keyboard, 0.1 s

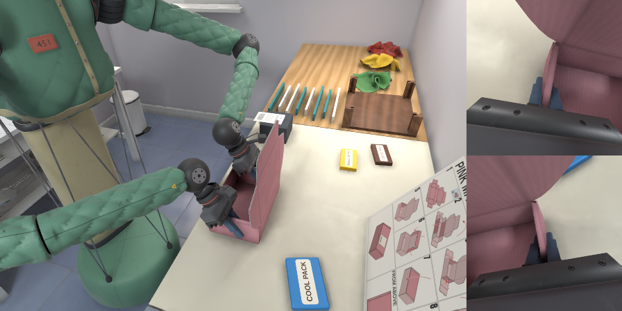R -22 665 530, 53 82 -21, -36 -1 -93, 11. L 58 673 740, 53 83 -19, -36 2 -93, 9. Base. Camera 699, -4 61 79, 100 6 0

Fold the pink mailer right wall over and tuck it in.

R> f4 x2 L> x2
